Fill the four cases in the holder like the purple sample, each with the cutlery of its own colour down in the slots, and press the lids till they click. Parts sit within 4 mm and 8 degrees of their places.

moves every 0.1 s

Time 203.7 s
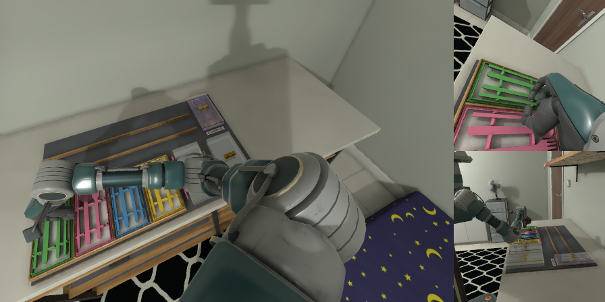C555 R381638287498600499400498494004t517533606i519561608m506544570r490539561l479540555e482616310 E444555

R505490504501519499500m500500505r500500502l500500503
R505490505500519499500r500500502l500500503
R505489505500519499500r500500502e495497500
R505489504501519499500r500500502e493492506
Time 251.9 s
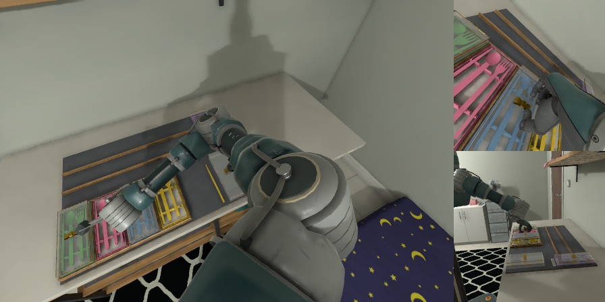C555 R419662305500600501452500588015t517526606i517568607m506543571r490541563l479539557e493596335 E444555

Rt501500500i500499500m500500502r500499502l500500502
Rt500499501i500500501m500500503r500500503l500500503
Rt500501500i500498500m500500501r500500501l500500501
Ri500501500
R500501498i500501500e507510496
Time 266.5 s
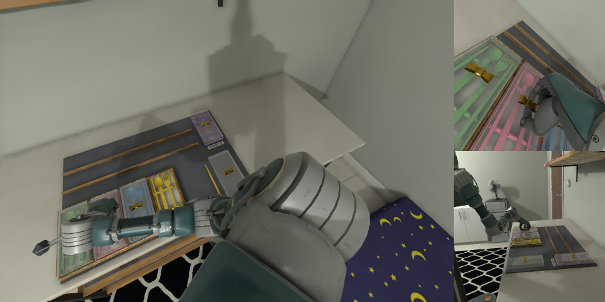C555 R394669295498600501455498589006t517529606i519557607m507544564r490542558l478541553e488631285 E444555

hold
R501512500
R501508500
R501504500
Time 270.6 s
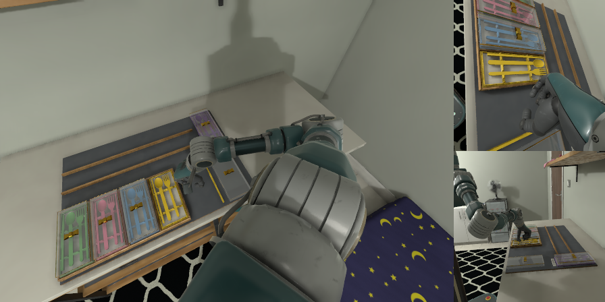C555 R467658322522597495405522523015t517526606i517568608m507544574r490540566l479539559e561596327 E444555

R552505518499483495500
R551506518499483495500
R547506517500484496500
R541507515500486496500
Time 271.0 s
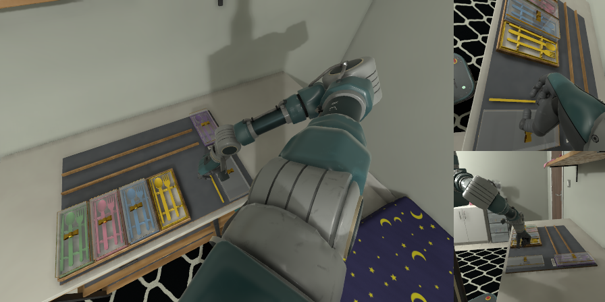C555 R490660330529596501404529497015t517526606i517568608m507544574r490540566l479539559e566564336 E444555

R533508511500489497500e480445514
R524508508500492498500
R515507505501495499500
hold
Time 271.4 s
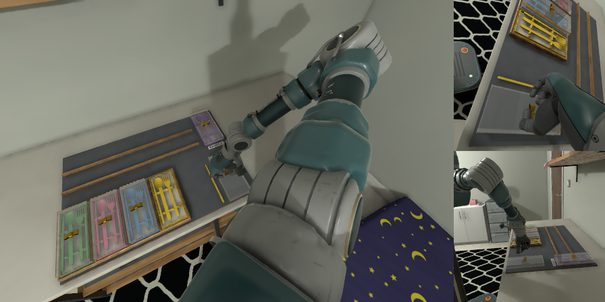C555 R499662333531595504406532487015t517526606i517568608m507544574r490540566l479539559e561550340 E444555

hold
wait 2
R500501498
Rt499495500i499506500
R500502496500499500500t498489502i498511501
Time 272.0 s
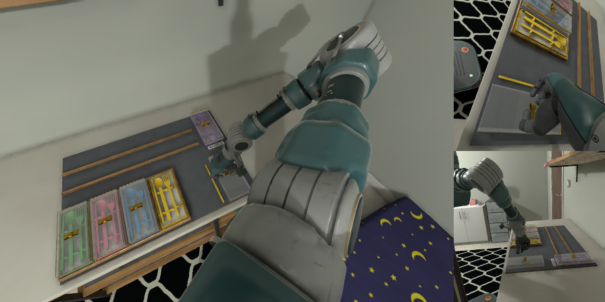C555 R499663333531595504406532487019t517523607i517571608m507544574r490540566l479539559e561550340 E444555

R500503495t497485509i498515509
R500504493t498485514i498516517
R501504494500499499500t501488514i499509514
R500504494t503493508i501504506
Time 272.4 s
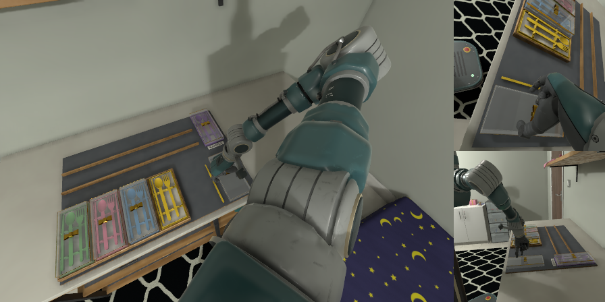C555 R499664331532595505406532486047t516505622i514589625m507544574r490540566l479539559e562552339 E444555

R500507496t502499503i501501501
R500514497t500499501
R500516498
R500512498t498499500
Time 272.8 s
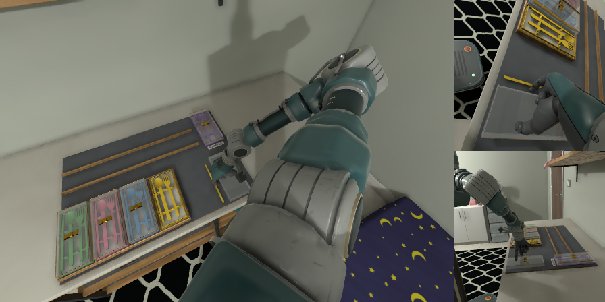C555 R499668331532595505406532486049t516503624i515590625m507544574r490540566l479539559e565559337 E444555

R498506498
R496503497
R494502496
R492501494
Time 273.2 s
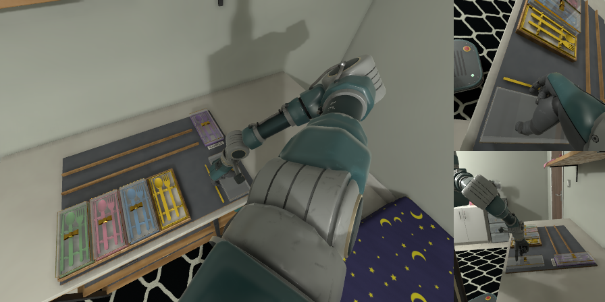C555 R498669330532595505406532486047t515503624i515586625m507544574r490540566l479539559e566563336 E444555

R490501493i500505500
R489501493i500505500
R489501494i500506500
R488501493
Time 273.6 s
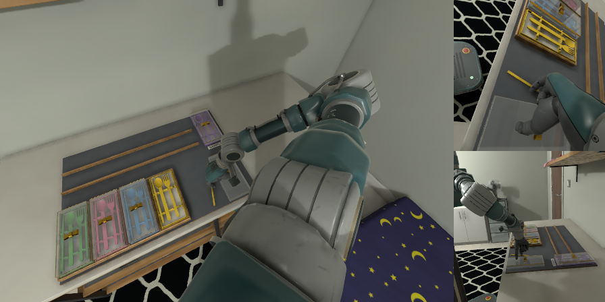C555 R493669328532595505406532486047t515503624i515588625m507544574r490540566l479539559e567570334 E444555

R488502493i500507500
R488502493
R490502494i500508500
R494502495i500509499
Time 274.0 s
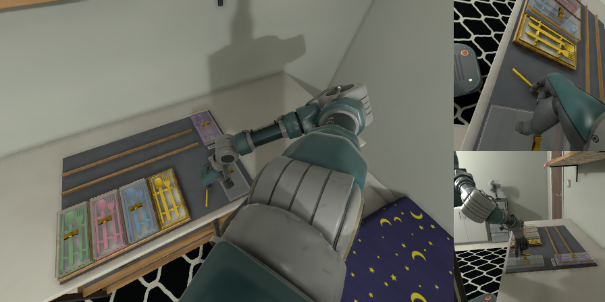C555 R490669327532595505406532486047t515503624i515587626m507544574r490540566l479539559e567576332 E444555

R498501497i500510499
R501501499
R502497500i501509499
R502492500
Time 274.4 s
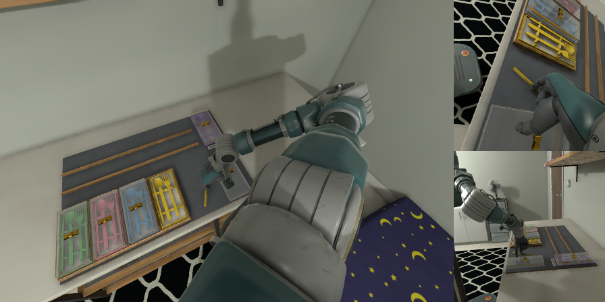C555 R490668326532595505406532486051t515503624i515596625m507544574r490540566l479539559e567575332 E444555

R501487500500500500500i500501499
R501483499i500495500
R500485499i499494500
hold
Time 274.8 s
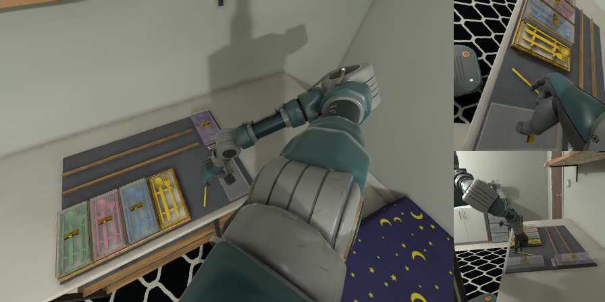C555 R490662327532595505406532486049t515503624i515591625m507544574r490540566l479539559e567567335 E444555

Ri500498500
hold
hold
R497501499500500502500t500503497i500494492
R495502500499501504500t501508490i501489483
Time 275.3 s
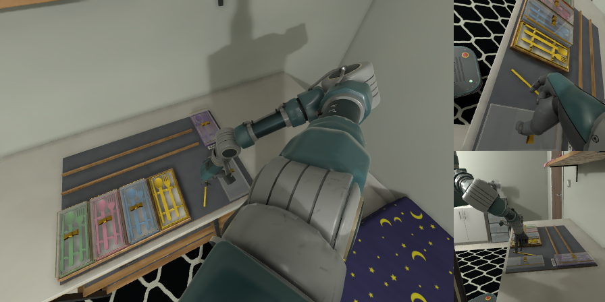C555 R490662327530595505406530486043t515506623i515584620m507544574r490540566l479539559e566566336 E444555

R492504502499502507500t501511483i501490484
R491506503499503508500t500509486i501491491
R489507503499504509500t500510492i501490498
R489507503499504509500t501510498i501488500
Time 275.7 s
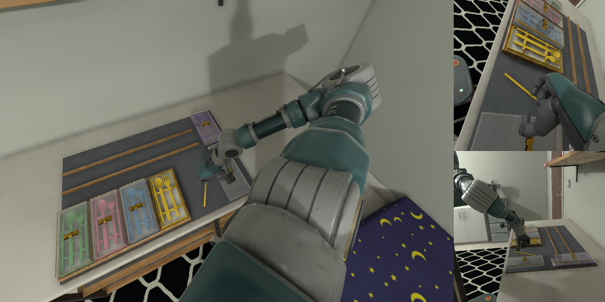C555 R486664328519598501402520490023t516520607i517571608m507544574r490540566l479539559e567567335 E444555

R489507502500503510500t501511499i501488500
R489507502500503510500t501508500i501495500
R488508502500504510500t501505500i501496500
R488508503500504509500t500505500i500498500
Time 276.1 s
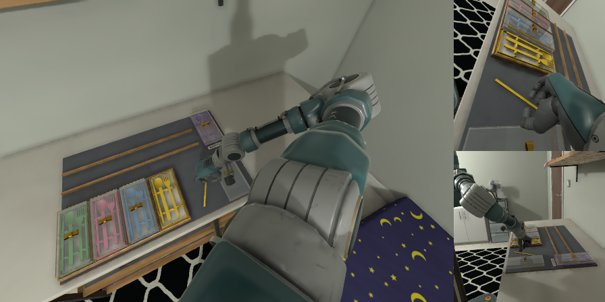C555 R480667329506600500400506495008t518530607i518562608m507544574r490540566l479539559e568571333 E444555

R490508502500503509500t499496499i500497499
R491508502500502508500t500499498i501495498m500500497r500500497l500501498
R493507501500502506500t500502500i500499500m500500501r499500500l500500501
R494506501500502505500t501503501i500501501r500500501l500500501
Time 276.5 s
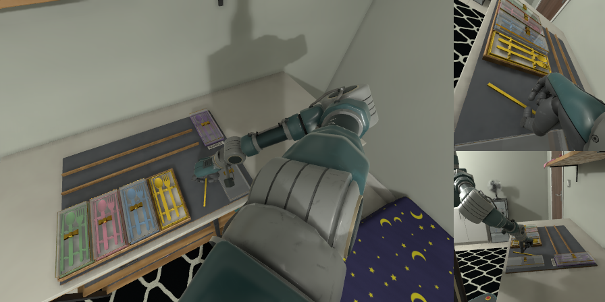C555 R477669330497600500400497497006t517530606i519559607m507544572r490540564l478539558e569576331 E444555

Rt500502501
Rt500501499i500499499m500500499r500501500l501500499
Rt500502500i500501500m499500500l501500500
Ri500501500
R499502499t500501500m500500501r500500501
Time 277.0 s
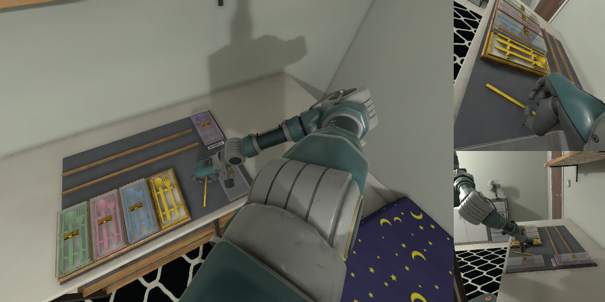C555 R476670331494600500400494498004t517533607i518561608m506544574r490541566l479539559e570577330 E444555

R499508499
R500514499
R500517498
R500516498
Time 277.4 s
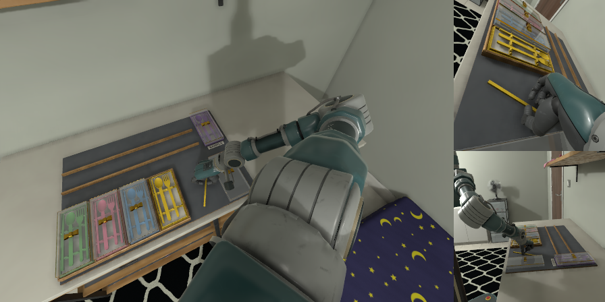C555 R476675331494600500400494498004t517533606i518561608m506543575r490541566l479539560e569581329 E444555

R500513498
R500508499
R500504499
hold
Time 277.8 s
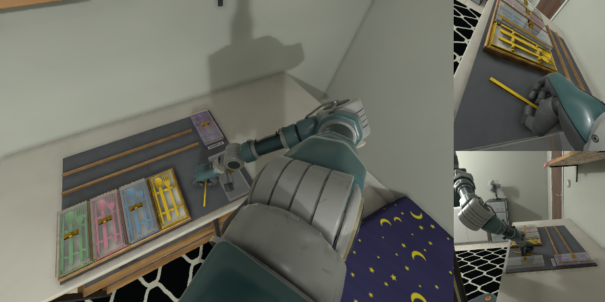C555 R476677331494600500400494498004t518533605i518561608m506543575r490541566l479539560e568584329 E444555

Rt500500501
hold
Rt500502501i500498500
Rt500504501i500495500
hold
Ri501495500
Ri501495501
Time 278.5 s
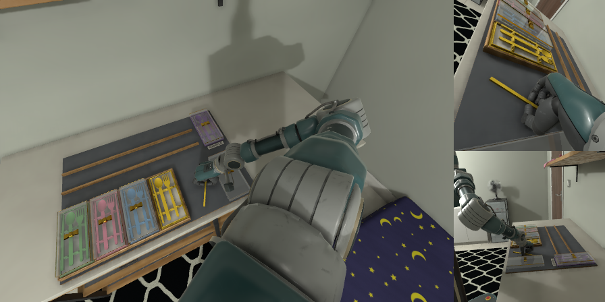C555 R476677331494600500400494498000t518535606i519557608m506543575r490541566l479539560e568584329 E444555

hold
Rt500498500i499500500
Rt500501499i500499499m500500498r500500499l500500499
Rt500502498i500498498m500500497r500500497l500500497
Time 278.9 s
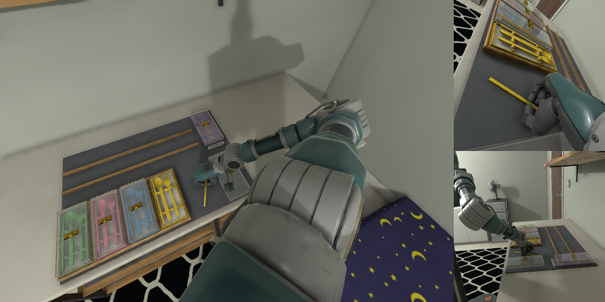C555 R476677331494600500400494498000t518535605i519554607m506543575r490541566l479539560e568584329 E444555

R500500498t500503499m500500497
R500496498i500497499m500500497r500500497l501500497
R500491499m500500497r500500497
R500488499m500500497r500500497l501501498
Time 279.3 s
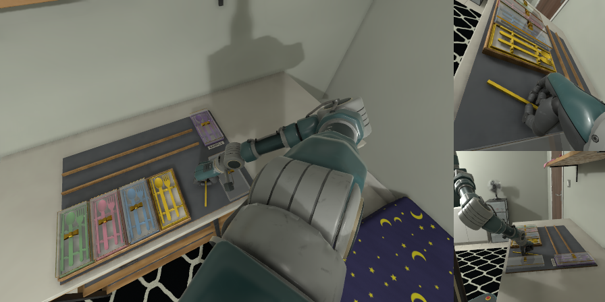C555 R476675331494600500400494498000t517536605i519553607m507544570r490540562l479539556e569582329 E444555

R500483499t501503500m500500497r500500497l500500498
R500480498m500500497r500500497l500500498
R500485499m500500497r500501498l500501498
hold
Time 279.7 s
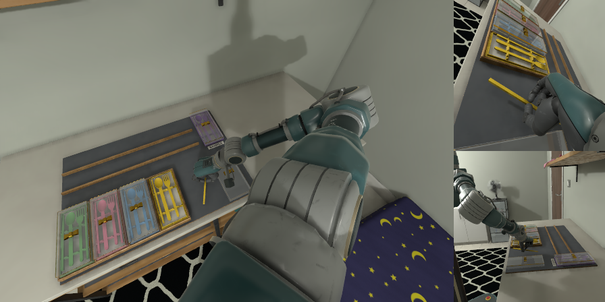C555 R476669331494600500400494498000t518536606i519553607m507544566r490540559l479540553e570576331 E444555

Rt500504498i501496498m500501498r499501499l500501499
hold
hold
Rr500501499
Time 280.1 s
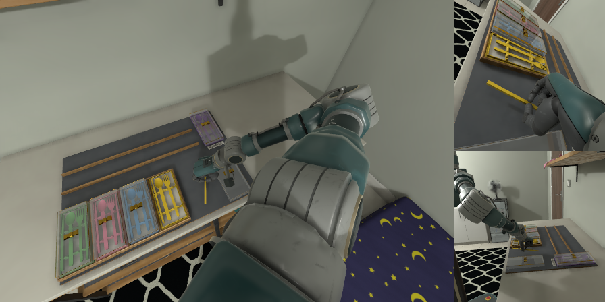C555 R476668331494600500400494498000t518536606i519553608m507545564r490541558l479541552e570576331 E444555

hold
R499501498
hold
hold
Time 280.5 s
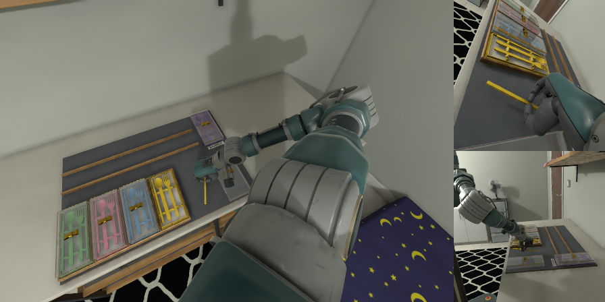C555 R476668330494600500400494498000t518536606i519553608m507545564r490542557l479541552e570576331 E444555

hold
R494498497500498500500e499498502
R487496494500495501500
R477495490499491501500
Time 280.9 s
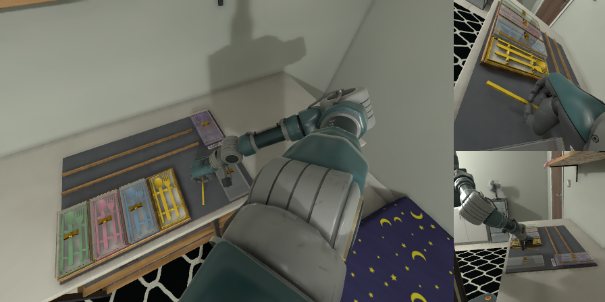C555 R472667329494600499400493494000t518536606i519553608m507545564r490542557l479541552e569578331 E444555

R469495487499488501500
R461496484499485502500
R458497481499484503500
R461499482498485502500
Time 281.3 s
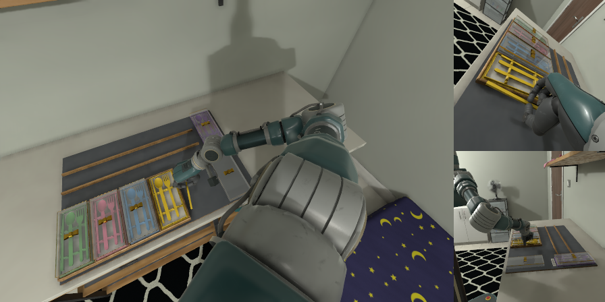C555 R457666323491600496404491474000t518536606i519553608m507545564r490542557l479541552e561589331 E444555

R466501484498487502500
R476505488499490501500
R484507492500494501500
R493506496500497501500
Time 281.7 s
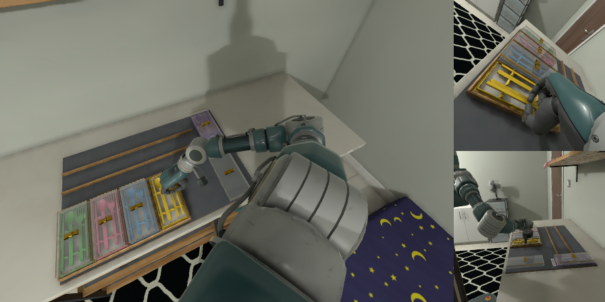C555 R448667319491599494408489462000t518536606i519553608m507545564r490542557l479541552e552599330 E444555

hold
R501501499500500500500
hold
hold
R500503499
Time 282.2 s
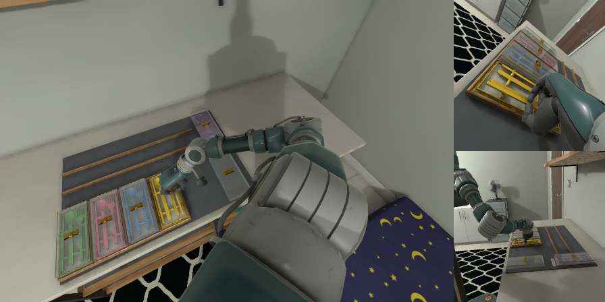C555 R448668319491599493408489462000t518536606i519553608m507545564r490542557l479541552e551600330 E444555

R500506499500501500500
R501507499
R501506499
R500506499
